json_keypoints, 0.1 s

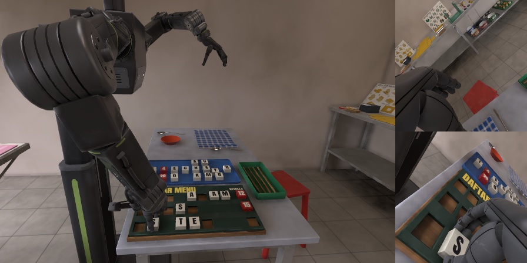R 177 -299 35, 5 0 -100, 2 100 0, 31, tips 12 16 105, 20 60 105, 5 60 105, -9 36 47, -18 35 42. L 429 201 470, 0 0 -100, -100 0 0, 81, tips 13 10 103, 18 -89 104, 3 -90 105, -11 -90 102, -24 -88 86. Base. Camera 241 -796 482, 11 94 -32, 99 -11 3
{"right": {"points": [171.8, -299.3, 154.7, 176.8, -325.0, 34.8, 177.7, -273.7, 34.8], "thumb": [12.2, 15.9, 104.5], "index": [19.8, 59.9, 105.3], "middle": [5.0, 59.8, 105.0], "ring": [-8.9, 35.7, 46.8], "little": [-18.4, 35.3, 42.3]}, "left": {"points": [429.3, 201.2, 590.3, 378.7, 201.2, 470.4, 479.3, 201.3, 470.2], "thumb": [12.6, 10.4, 103.3], "index": [17.7, -89.1, 104.2], "middle": [3.3, -89.6, 105.2], "ring": [-10.5, -90.1, 102.1], "little": [-23.7, -87.9, 85.7]}, "base": [0.0, 0.0, 0.000]}

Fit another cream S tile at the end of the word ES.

{"right": {"points": [171.3, -299.9, 155.3, 176.3, -325.3, 35.4, 177.2, -274.6, 35.4], "thumb": [12.2, 14.9, 104.5], "index": [19.8, 60.9, 105.3], "middle": [5.0, 60.8, 105.0], "ring": [-9.1, 35.9, 46.5], "little": [-18.1, 35.2, 42.3]}, "left": {"points": [429.1, 201.3, 590.3, 378.6, 201.3, 470.4, 479.2, 201.4, 470.3]}}
